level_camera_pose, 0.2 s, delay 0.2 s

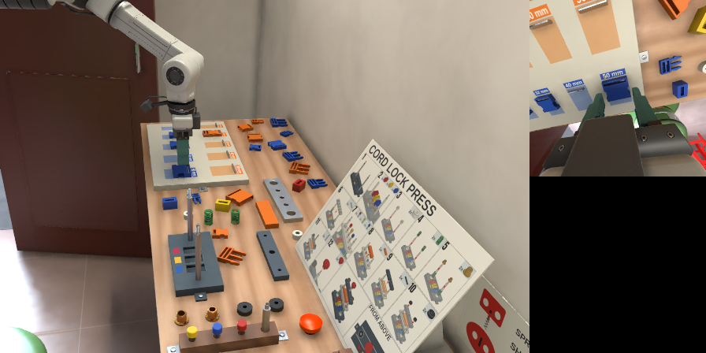R -182 609 1233, 0 100 0, 18 0 -98, 51. Base. Camera 681, 3 47 88, 100 -6 0
R455652558500600500518500402051 B500500500

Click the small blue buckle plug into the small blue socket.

R461646551500600500469500405044
